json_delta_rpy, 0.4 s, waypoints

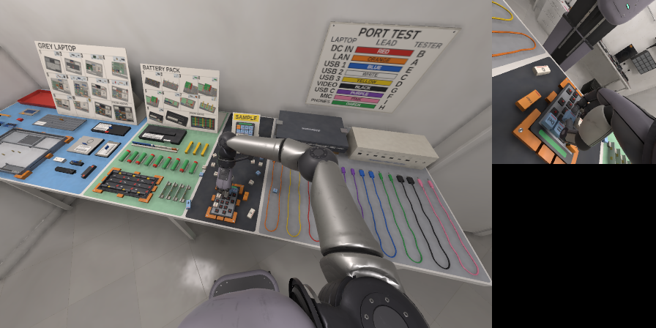R 438 13 36, 0 0 -100, -94 35 0, 7, tips 14 24 91, 15 50 92, 5 37 56, -8 36 49. Base. Head -8 52. Camera 126 -12 608, 61 -9 -79, -14 -99 0

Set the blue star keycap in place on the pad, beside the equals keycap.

{"arm": {"position": {"x": -0.4, "y": -1.2, "z": -8.8}, "rotation": {"roll": 0.5, "pitch": 0.0, "yaw": 1.5}, "grip": 0.00, "thumb": {"thumb_x": 0.0, "thumb_y": 4.2, "thumb_z": -2.4}, "index": {"index_x": 0.5, "index_y": -4.5, "index_z": -2.2}, "middle": {"middle_x": 0.0, "middle_y": 0.0, "middle_z": -0.1}, "ring": {"ring_x": 0.0, "ring_y": 0.0, "ring_z": -0.1}}, "base": {"forward": -0.1, "left": 0.0, "turn_left": 0.0}}
